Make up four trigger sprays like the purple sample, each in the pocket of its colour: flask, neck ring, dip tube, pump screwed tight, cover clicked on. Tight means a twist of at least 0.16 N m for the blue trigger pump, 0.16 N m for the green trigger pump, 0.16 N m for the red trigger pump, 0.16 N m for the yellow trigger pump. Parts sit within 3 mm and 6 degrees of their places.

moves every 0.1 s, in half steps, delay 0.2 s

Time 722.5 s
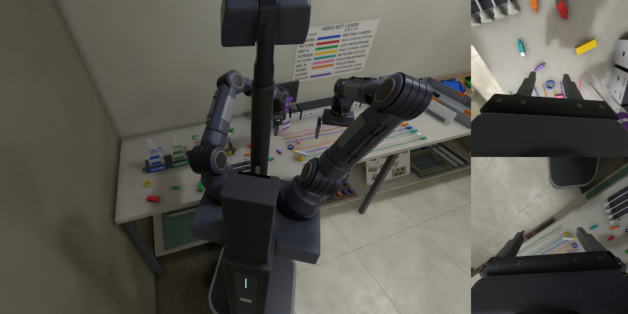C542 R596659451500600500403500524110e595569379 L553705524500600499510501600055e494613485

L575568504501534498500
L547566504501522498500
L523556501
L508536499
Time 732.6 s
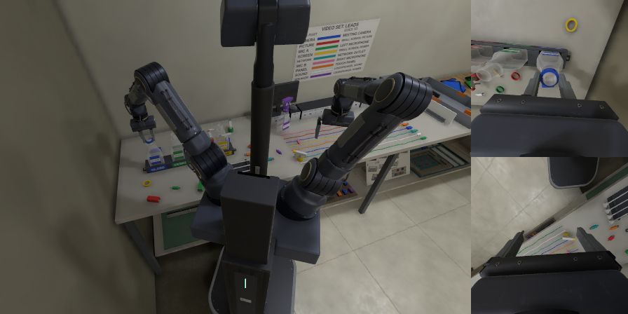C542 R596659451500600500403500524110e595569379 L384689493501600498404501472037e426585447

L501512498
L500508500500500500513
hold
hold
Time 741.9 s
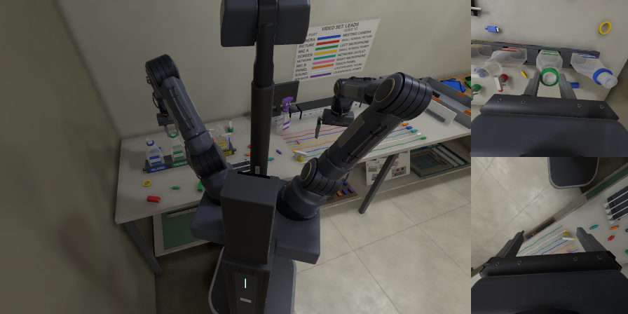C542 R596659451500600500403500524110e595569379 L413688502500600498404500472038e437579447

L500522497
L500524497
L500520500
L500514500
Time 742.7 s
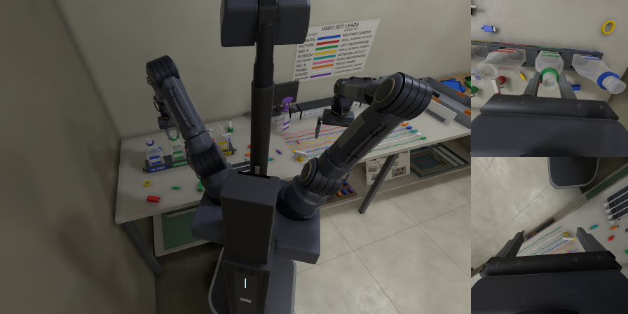C542 R596659451500600500403500524110e595569379 L413693502500600499404500472038e436581450

hold
hold
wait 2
L500484500
L500466500500500500505
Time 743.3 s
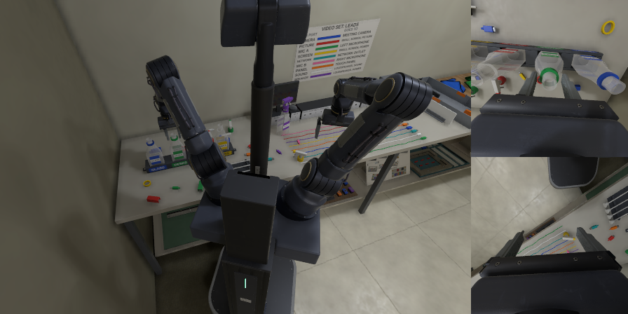C542 R596659451500600500403500524110e595569379 L413693501500600498404500472050e436581450

L500450503500502500500
L499450510500508500500
L501484530500516500500
L499528547500526500500
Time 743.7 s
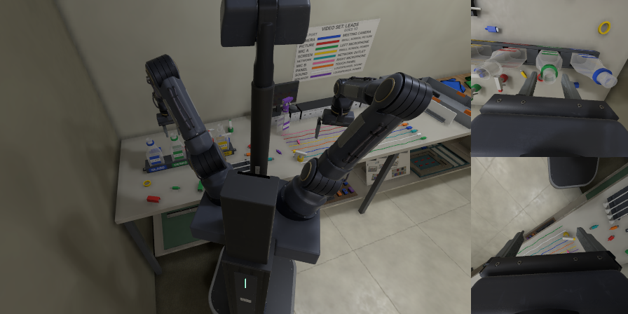C542 R596659451500600500403500524110e595569379 L413686502500600498404500473050e437579447

L497562558500546500500
L497576561501566498500
L498580557501576498500
L498578551503578500500
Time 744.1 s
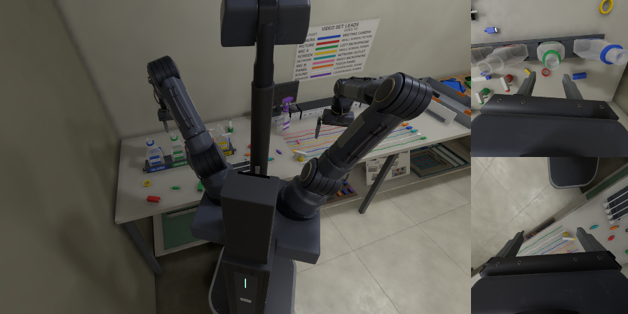C542 R596659451500600500403500524110e595569379 L413689511500600498400500494055e435583454

L498584548503576500500e467568548
L499592547503568500500
L498590536502548501500
L500582524502530501500
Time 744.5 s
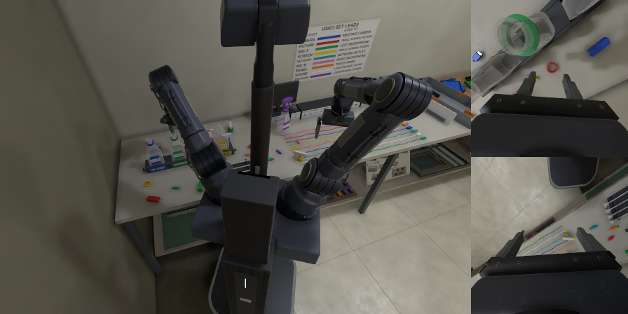C542 R596659451500600500403500524110e595569379 L413706523500600499413501549055e429597466

L499560510500514500500
L499536502
L500516500
L501506498502500501500
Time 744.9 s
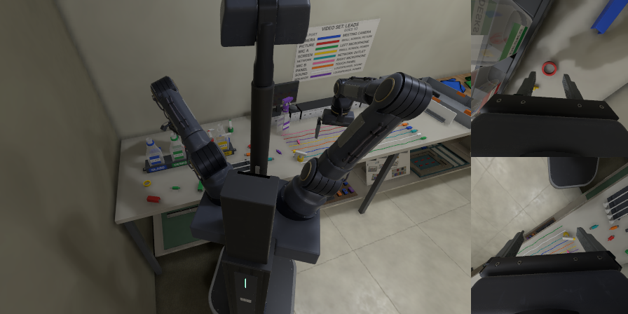C542 R596659451500600500403500524110e595569379 L412723528500600499428501569055e426611474

hold
hold
hold
L503514500501500498500
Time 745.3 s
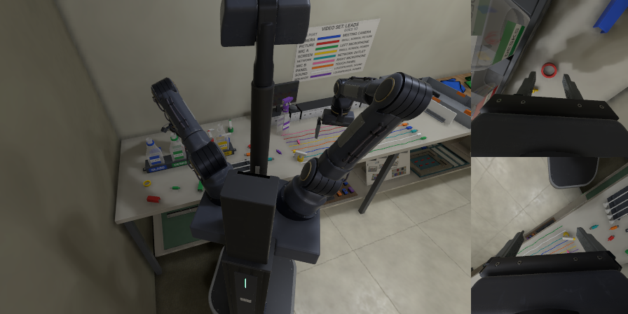C542 R596659451500600500403500524110e595569379 L412725528500600499428500570055e426612475

L506528500
L504542498
L501546498500498500487
L498536499
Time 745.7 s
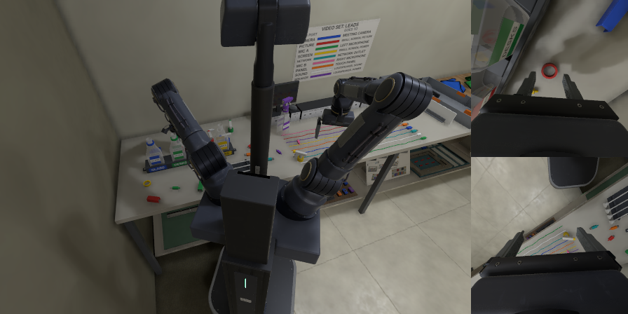C542 R596659451500600500403500524110e595569379 L413728529500600500428500570055e425613475

L498522499
L498510499
hold
hold
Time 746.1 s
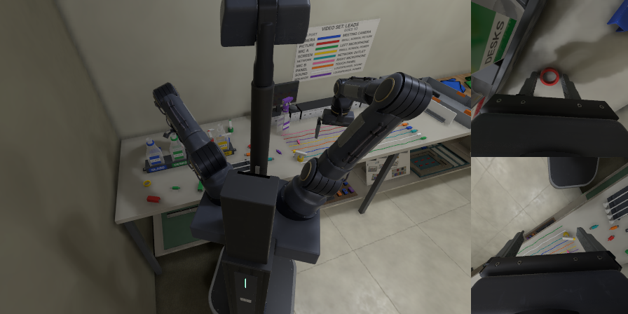C542 R596659451500600500403500524110e595569379 L413735529501600500428501569042e425619478

L501500498502500501486
hold
hold
hold
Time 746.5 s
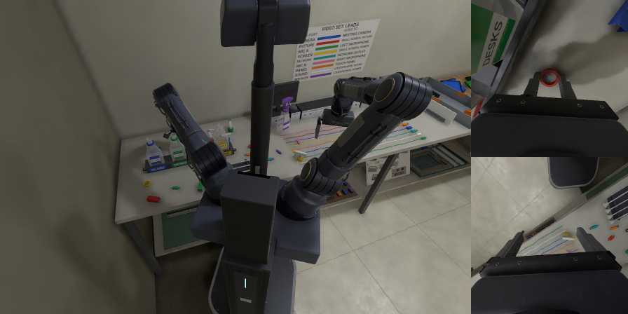C542 R596659451500600500403500524110e595569379 L413736529500600500428500569037e425619478

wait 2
L500486500
L501466498500498500500
L504434495500490500500
L508408494500480500500
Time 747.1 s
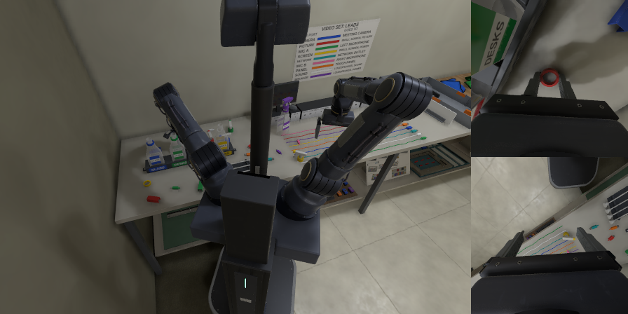C542 R596659451500600500403500524110e595569379 L413734529500600500428500569037e425618478

L516394490498468499500
L523388486498456499500
L531392479500446500500
L537402476500440500500
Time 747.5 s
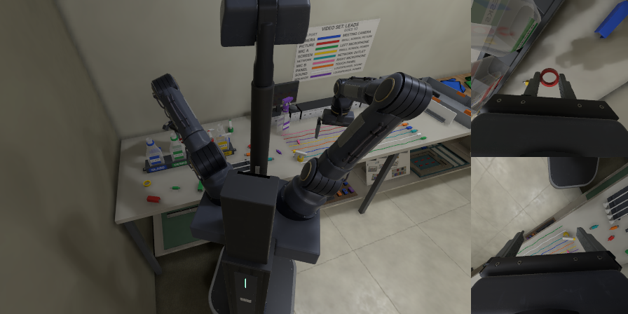C542 R596659451500600500403500524110e595569379 L415717528500600501418500558037e428605472

L545410473500438500500
L553414466500436500500
L560420462498442499500
L567420460498448499500
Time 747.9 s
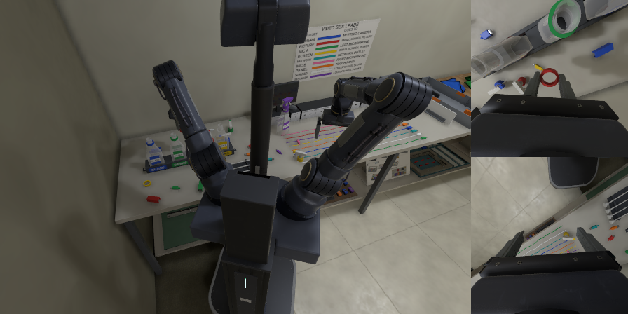C542 R596659451500600500403500524110e595569379 L423694523500600501402499518037e437588462

L567432460500462500500
L561448460500474500500
L546484468498484499500
L533512481498490499500
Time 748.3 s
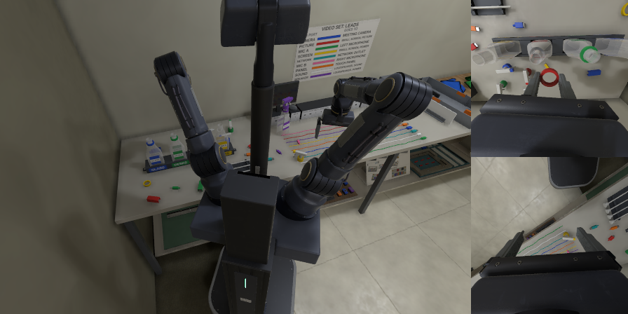C542 R596659451500600500403500524110e595569379 L436677515499600501402499481037e444577448

L516526490500494500500
L505524497500498500500
L500516497
hold
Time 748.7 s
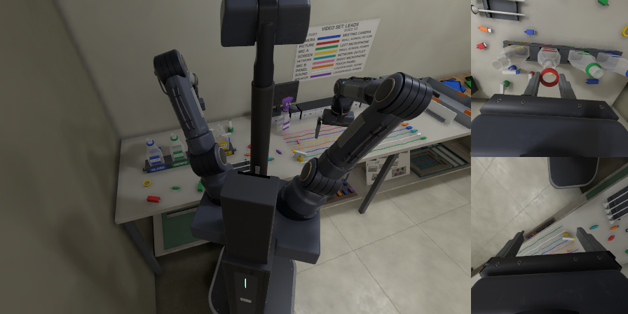C542 R596659451500600500403500524110e595569379 L444677510499600501404499472037e445575445

L500502500
L500502500
hold
hold
hold
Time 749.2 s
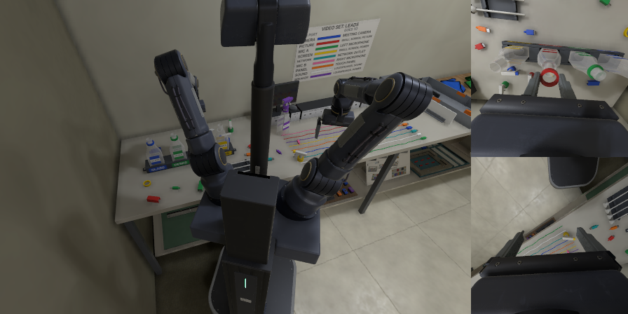C542 R596659451500600500403500524110e595569379 L444679510499600500404500472037e445575446

L501510498511500502500
L501520496522500506500
L501520496528500508500
L503518497528500508500
L501516498519500506500
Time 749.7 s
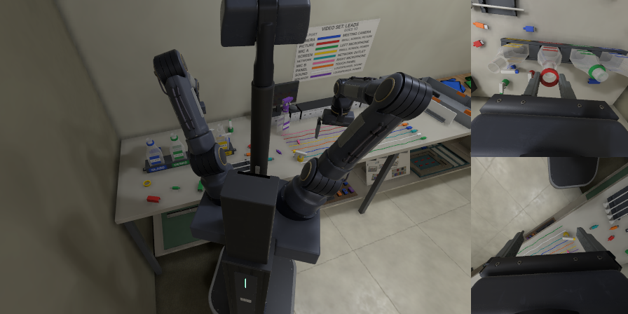C542 R596659451500600500403500524110e595569379 L444681510498600508404500472037e445574444

L501514498506500502500
L499510504496500499500
L496508507488500495500
L496510505480500493500
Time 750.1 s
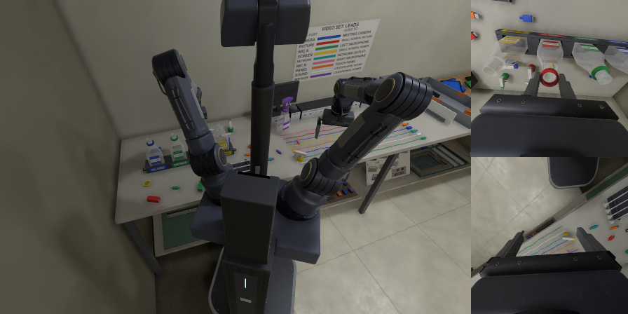C542 R596659451500600500403500524110e595569379 L444684509494598521404500472037e445573441

L500514500472500492500
L503514497474500493500
L501512496481500494500
L501508496490500496500
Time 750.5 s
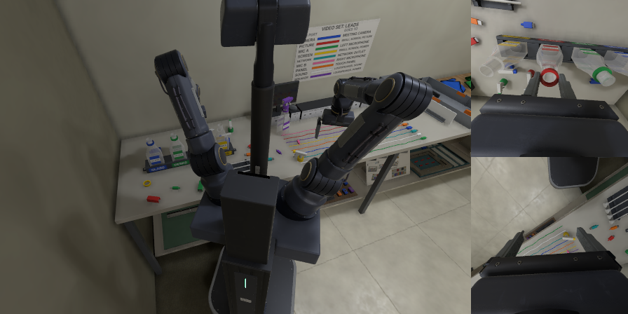C542 R596659451500600500403500524110e595569379 L443686510498600507404500472037e445576448

L500504497
hold
hold
L500512497
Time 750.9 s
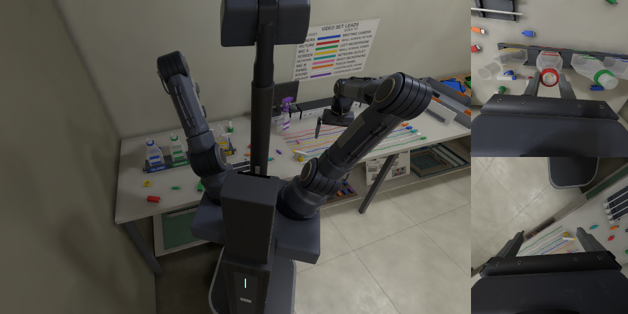C542 R596659451500600500403500524110e595569379 L444688510500600498404500472037e445578452

L501522498
L500524500
L498520499
L500514497
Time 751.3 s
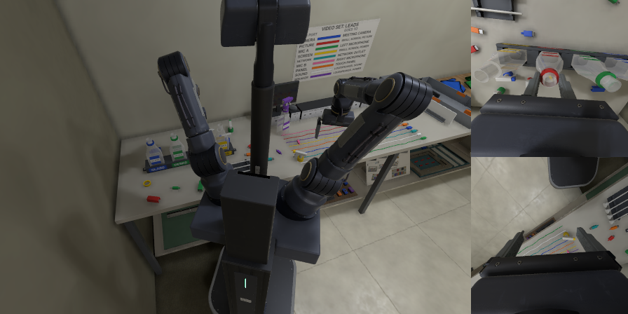C542 R596659451500600500403500524110e595569379 L444691510500600498404500472037e445579453

L500506500500500500513
L500502500
hold
L500502497
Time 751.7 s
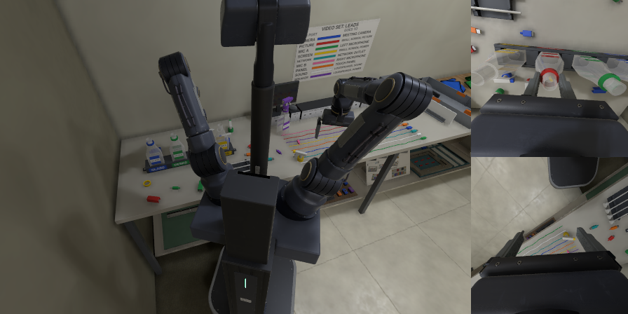C542 R596659451500600500403500524110e595569379 L444693510500600498404500472037e445580455

hold
hold
L500484500
L498464499500500500505
L492444493
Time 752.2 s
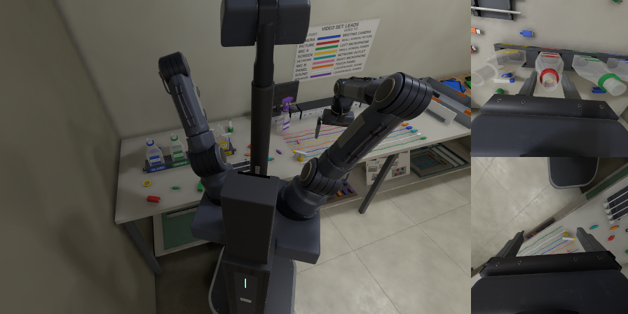C542 R596659451500600500403500524110e595569379 L444693510500600498404500472050e445580455

L482438484500502500500
L453454462500506500500
L423480442500508500500
L407504430500512500500
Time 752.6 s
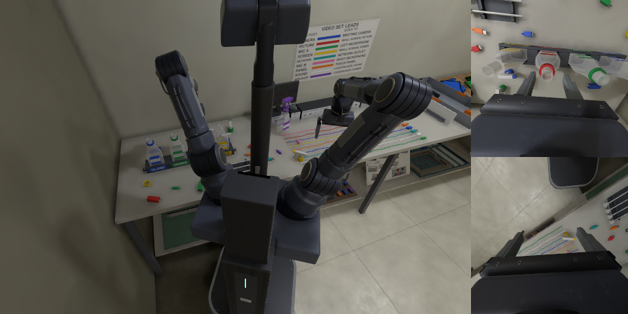C542 R596659451500600500403500524110e595569379 L442682509500600498404500473055e444576448

L400518427500516500500
L399524424500520500500
L399526424500522500500
L402528426502524501500
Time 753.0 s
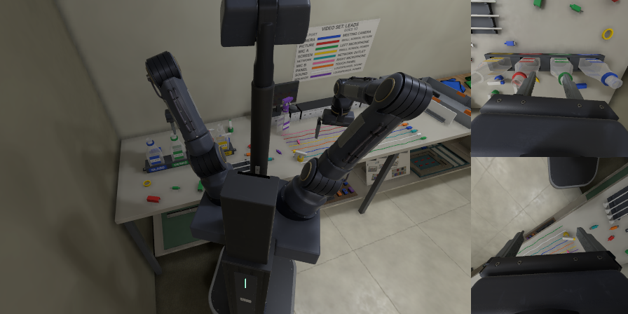C542 R596659451500600500403500524110e595569379 L423681495500600498402500481055e440574438

L402534426502528501500
L402542426502528501500
L407550430500526500500
L413564435500524500500
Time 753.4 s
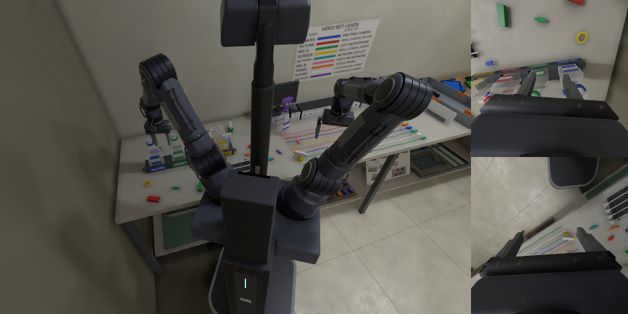C542 R596659451500600500403500524110e595569379 L402687479500600499400500499055e436574435

L421576442502520501500
L434594451502516501500
L452602464502512501500
L471598478502510501500
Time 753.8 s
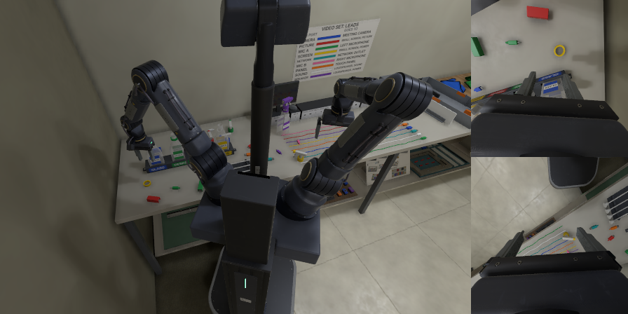C542 R596659451500600500403500524110e595569379 L383700465501600500401501516055e426582440

L486584488
L497558497
L500538500500502500500
L500518500
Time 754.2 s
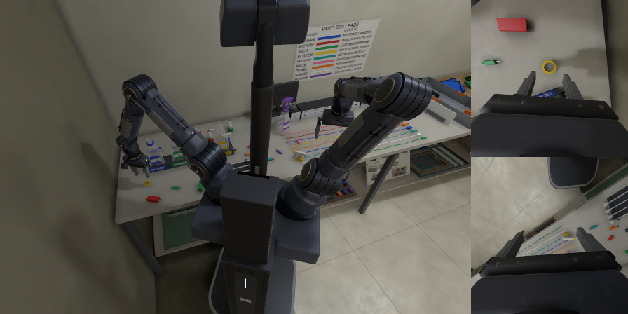C542 R596659451500600500403500524110e595569379 L375720460501600500403500523055e413595445

hold
hold
hold
hold
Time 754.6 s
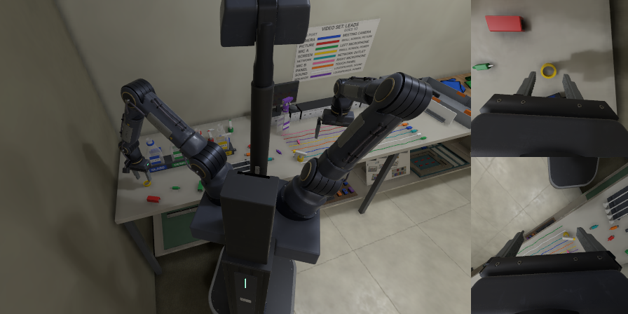C542 R596659451500600500403500524110e595569379 L375725460501600500403501524055e411599447

hold
L503502500
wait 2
L500500500
hold
L500504500
L502514501
L505528504499498502500
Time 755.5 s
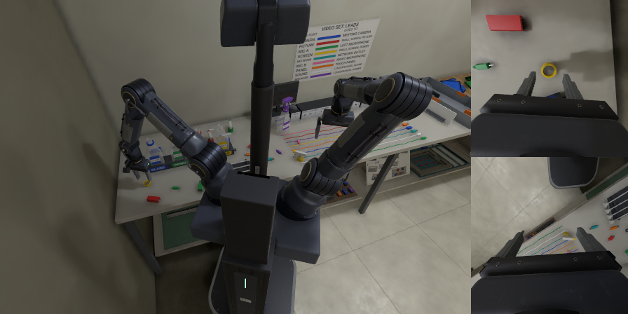C542 R596659451500600500403500524110e595569379 L375725460501600500403501524055e411598447

L505540504
L502546501502500501487
L500536497
L500522497
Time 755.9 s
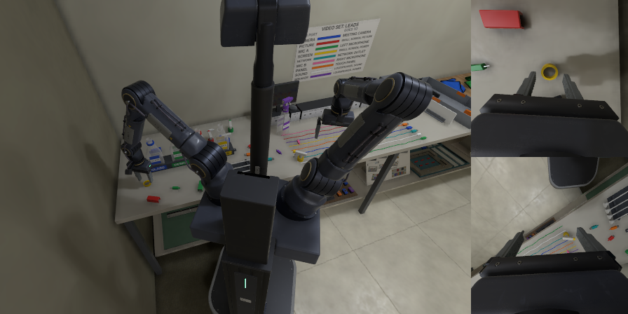C542 R596659451500600500403500524110e595569379 L376730461500600500403500523055e409602449

L500510500
hold
hold
L501500498500500500486
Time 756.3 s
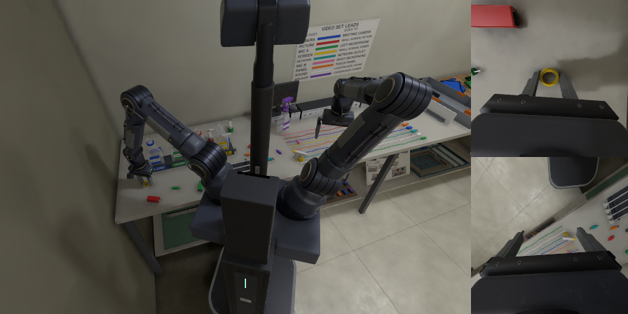C542 R596659451500600500403500524110e595569379 L376736461500600500403500523042e407606449

hold
hold
hold
hold
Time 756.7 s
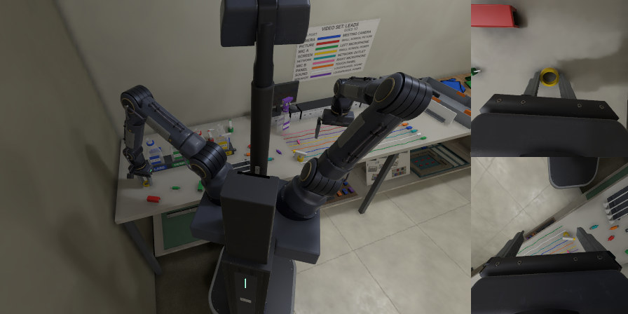C542 R596659451500600500403500524110e595569379 L376735461500600500403500523037e407606449

hold
L500486500
L503464500
L512432505500498500500
L522408511500494500500
L540398524498494499500
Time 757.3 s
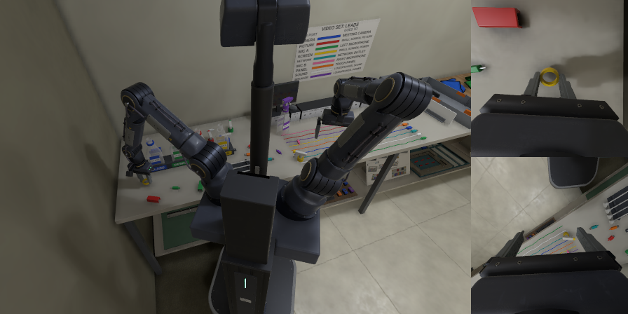C542 R596659451500600500403500524110e595569379 L376730461500600500403500523037e408603449

L556402533498492499500
L571412540500490500500
L580424545500488500500
L590434552498484499500
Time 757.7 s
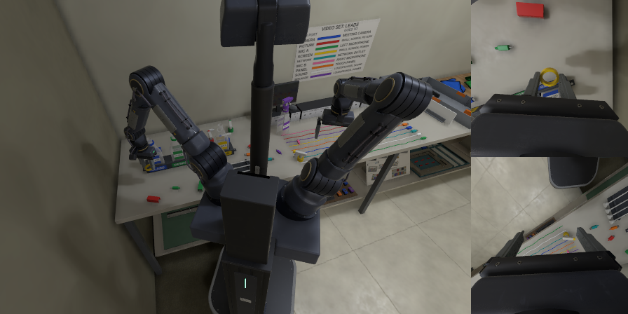C542 R596659451500600500403500524110e595569379 L386708467499600500402499518037e422587445

L593442554498482499500
L598450558500482500500
L596456557500482500500
L601460561501478498500
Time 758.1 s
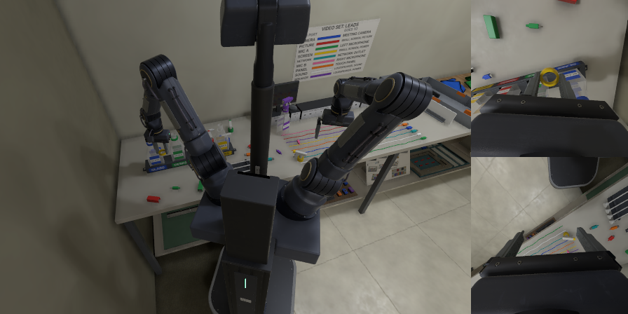C542 R596659451500600500403500524110e595569379 L405694478499600500400499506037e435576439

L604462560501478498500
L602464559500480500500
L601464561500480500500
L604464560501482498500
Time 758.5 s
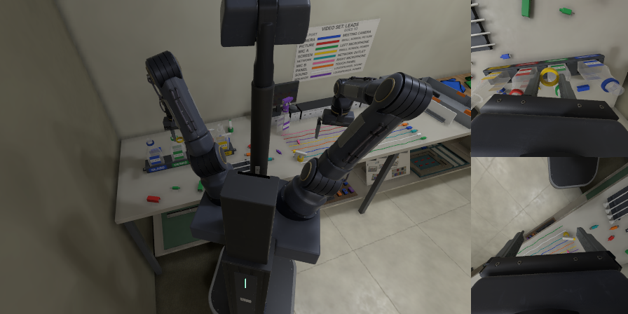C542 R596659451500600500403500524110e595569379 L427685491499600500400499492037e442573436

L602464559500484497500
L602464559501486498500
L602466559500488500500
L601474558500492500500
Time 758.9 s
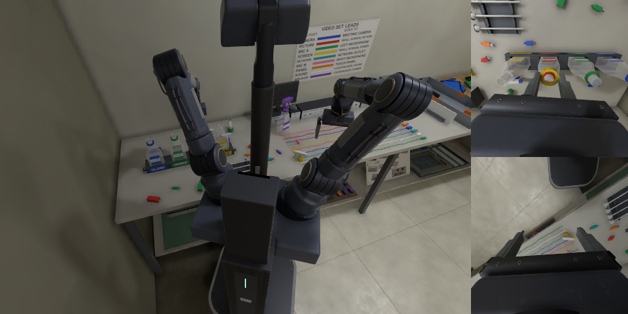C542 R596659451500600500403500524110e595569379 L449677504499600500402499479037e446572440

L595486555501494498500
L573512544501496498500
L549532529500496500500
L521536513
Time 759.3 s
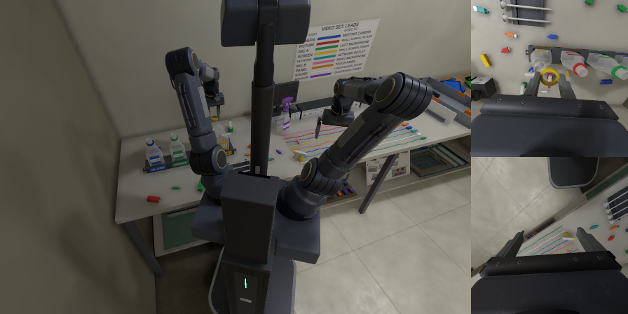C542 R596659451500600500403500524110e595569379 L469672516499600500404499473037e454574449

L506528502
L500516497501500498500
L498508499
hold
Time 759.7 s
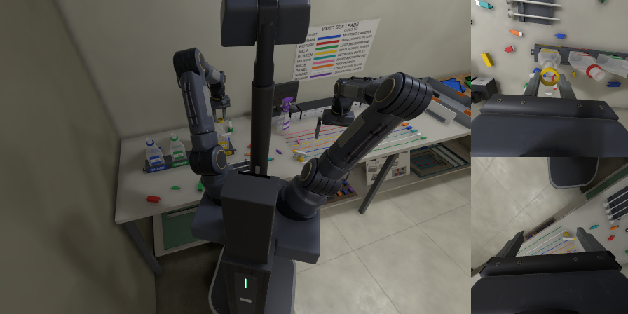C542 R596659451500600500403500524110e595569379 L474679518499600500404499472037e458577455

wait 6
L500502497
hold
L498502499
hold
hold
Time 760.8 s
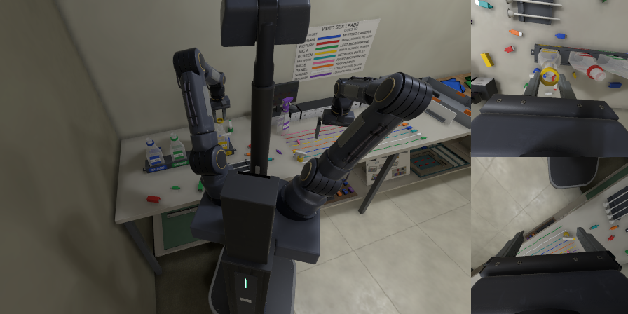C542 R596659451500600500403500524110e595569379 L474679518499600500404499472037e458577456

L499510502487500497500
L497518503474500491500
L497520503468500488500
L499518502471500491500
L500518500481500494500
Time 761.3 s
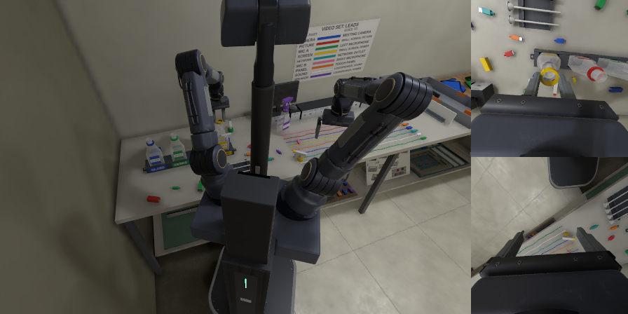C542 R596659451500600500403500524110e595569379 L473681519503599488404500472037e458580460

L500516497494500498500
L501510493506500502500
L502508491513500503500
L502508494522500506500
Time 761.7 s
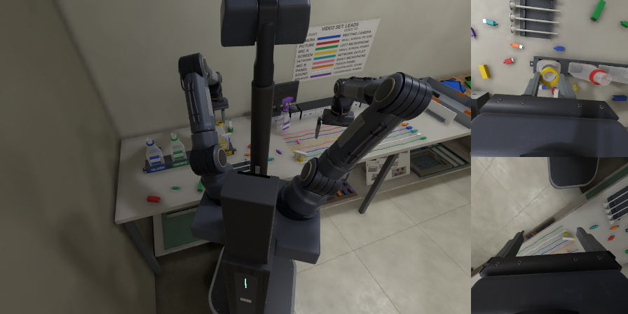C542 R596659451500600500403500524110e595569379 L473685519507597477404500472037e459586468

L500512497526500509500
L497514500526500509500
L499512502520500507500
L500506500511500502500
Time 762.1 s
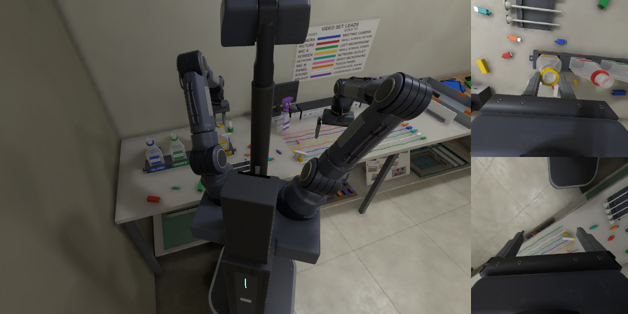C542 R596659451500600500403500524110e595569379 L474687518501600493404499472037e459581463

hold
hold
L500512500
L498522499
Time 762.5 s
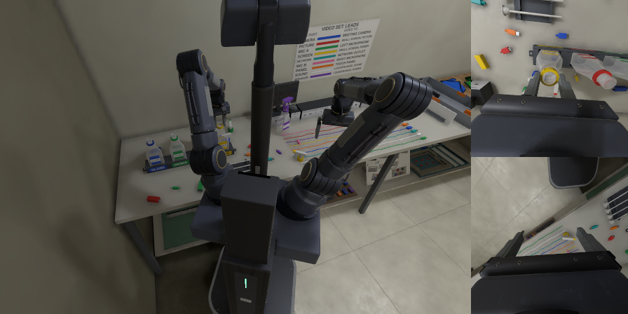C542 R596659451500600500403500524110e595569379 L473688519500600500404500472037e459579460

L498524499
L498520499
L500512497
L501506498500500500513
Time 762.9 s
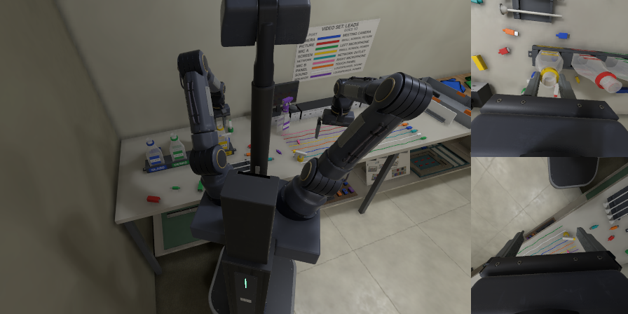C542 R596659451500600500403500524110e595569379 L473691519500600500404500472037e460581462

hold
L500502500
hold
hold
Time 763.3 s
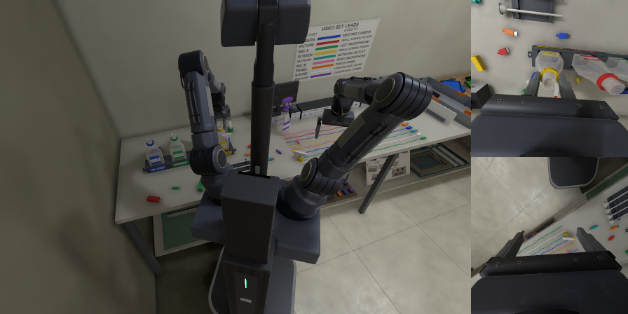C542 R596659451500600500403500524110e595569379 L473693519500600500404500472044e460581463

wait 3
L500484497
L500464497500500500479
L507448495498504499500
L518446492496510499500
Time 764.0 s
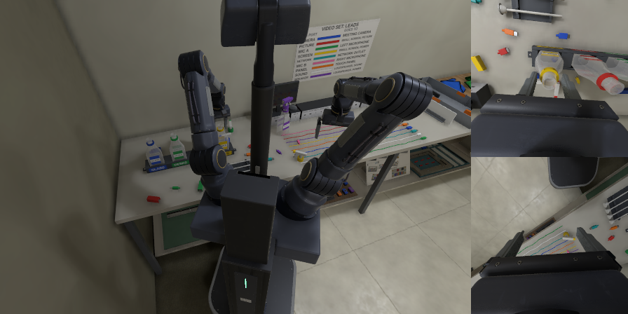C542 R596659451500600500403500524110e595569379 L473691519500600500404500472050e460581462

L545474481490520499500
L573510468483534498500
L584538461474550499500
L579548460469562499500
